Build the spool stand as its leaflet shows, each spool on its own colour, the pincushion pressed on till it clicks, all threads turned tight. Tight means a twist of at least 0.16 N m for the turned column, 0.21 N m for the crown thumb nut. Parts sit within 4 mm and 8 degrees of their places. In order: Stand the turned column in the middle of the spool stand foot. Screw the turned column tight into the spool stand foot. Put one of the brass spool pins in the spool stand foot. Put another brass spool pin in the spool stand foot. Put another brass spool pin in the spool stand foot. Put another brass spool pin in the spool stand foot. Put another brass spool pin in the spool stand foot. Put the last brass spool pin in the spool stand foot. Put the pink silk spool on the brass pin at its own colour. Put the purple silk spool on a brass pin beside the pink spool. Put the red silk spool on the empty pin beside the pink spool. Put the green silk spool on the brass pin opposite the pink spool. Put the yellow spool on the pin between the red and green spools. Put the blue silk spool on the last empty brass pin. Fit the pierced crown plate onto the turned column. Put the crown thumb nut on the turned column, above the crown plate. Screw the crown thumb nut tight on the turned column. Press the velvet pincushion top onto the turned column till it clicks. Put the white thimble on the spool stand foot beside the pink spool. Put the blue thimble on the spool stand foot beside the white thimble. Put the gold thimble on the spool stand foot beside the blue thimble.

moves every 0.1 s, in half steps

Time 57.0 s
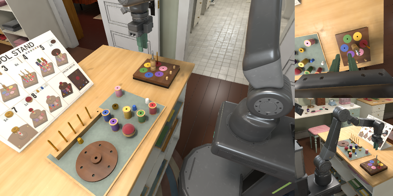C545 R490597422500600500558500581022e554505368

R431514417
R429514415
R429514415
R429514415
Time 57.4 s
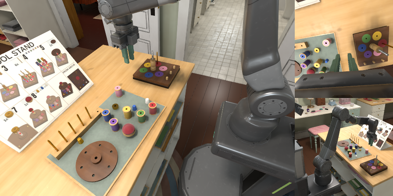C545 R475599404500600500558500581022e547507363

R431512415
R431514415
R429514415
R429514415
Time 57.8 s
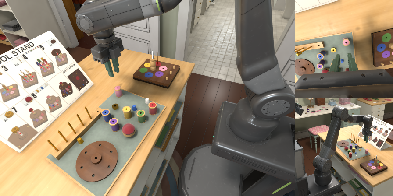C545 R461602385500600500558500581022e539511356

R429514415
R429514415
R429514417
R433518420
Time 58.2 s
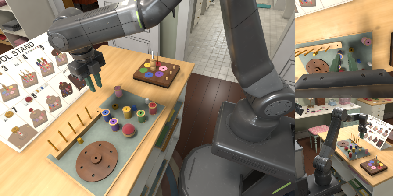C545 R446604367500600500558500581022e528517349

R439524426
R457530449
R477534477
R490522493
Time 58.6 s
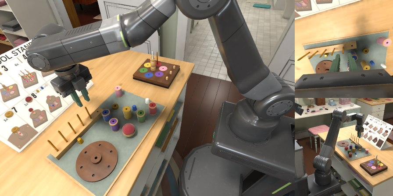C545 R438610356500600500558500581022e521523344

R494510498
hold
hold
R496518498
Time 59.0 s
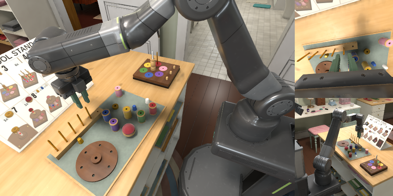C545 R438611355500600500558500581022e521523344

R496536498
R496550498
R498554500
R496548500
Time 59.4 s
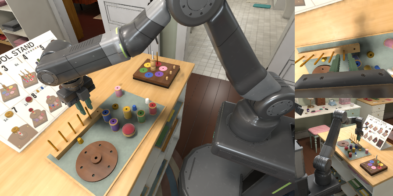C545 R438621355500600500558500581022e518526344

R496534500
R498518498
hold
hold
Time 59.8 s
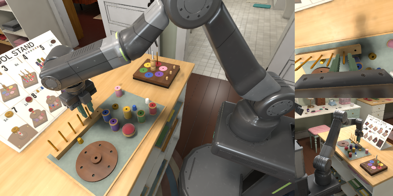C545 R438623355500600500558500581022e517527344

R496504500500500498478
hold
hold
hold
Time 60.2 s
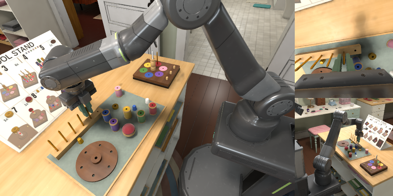C545 R438624355500600500558500581006e517527344

hold
hold
R496500500
R496488500
R496474500
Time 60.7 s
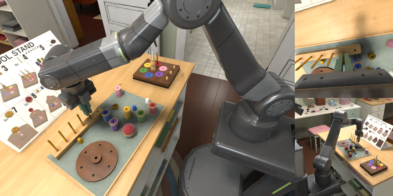C545 R438622355500600500558500581005e517527344

R496462500
R498454502
R515450519
R536452538
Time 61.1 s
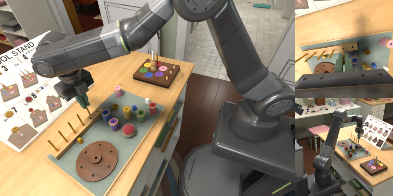C545 R439612357500600500558500582005e521523345

R555470556
R564492566
R568506570
R568508570
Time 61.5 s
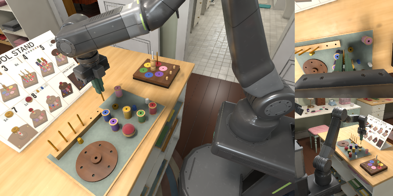C545 R453608371500600500558500581005e532515351

R570506571
R569506573
R567506572
R568508570
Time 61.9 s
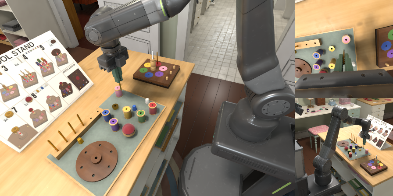C545 R469609387500600500558500581005e541509357

R568506570
R569506573
R569506573
R570506571
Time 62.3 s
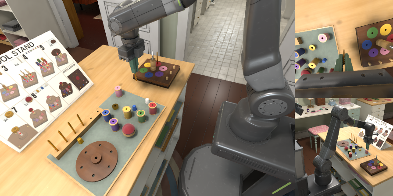C545 R484610403500600500558500581005e550506363

R568506570
R568506570
R568508570
R570508571
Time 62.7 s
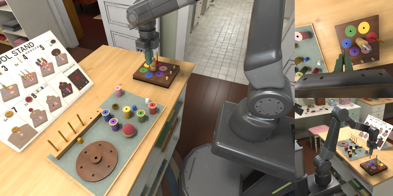C545 R500611419500600499558500582005e556504368

R566506570
R560506564
R545504547
R528504530
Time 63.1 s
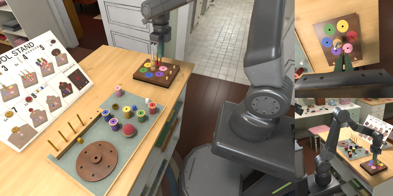C545 R513611432500600500558500581005e561503373

R511504515
hold
R496502500
hold
R496504498
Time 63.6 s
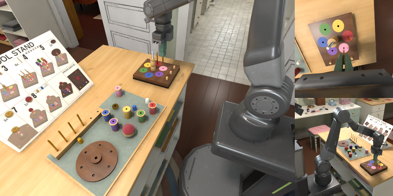C545 R515612434501600500558500581005e561503374

R496514498
R498524498
R498526500
R498524500
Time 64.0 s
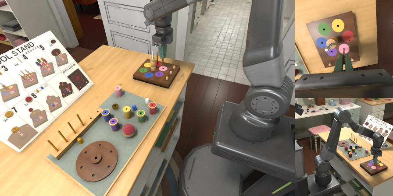C545 R515615434500600500558500581005e560504375

R496520500
R496518500
R496518498
R498518498
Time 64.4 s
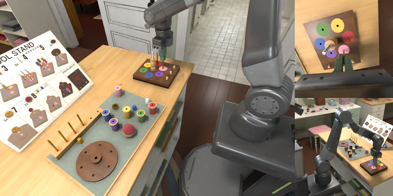C545 R515618434500600500558500581005e558505376

R498526498
R498530500
R496526500
R498520498
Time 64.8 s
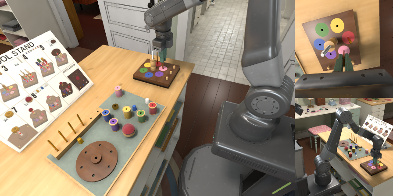C545 R515620434500600500558500581005e557505377

R498518498500500500500
hold
R498516498
R498506498
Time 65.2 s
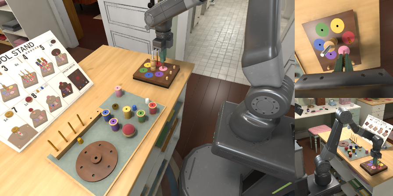C545 R515620434500600500558500581005e557505377

R498492498
R498476498
R498464498
R498468498
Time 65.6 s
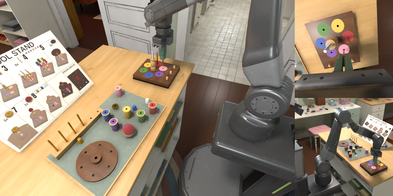C545 R515615434500600500558500581005e560504375

R496476500
R496488500
hold
hold
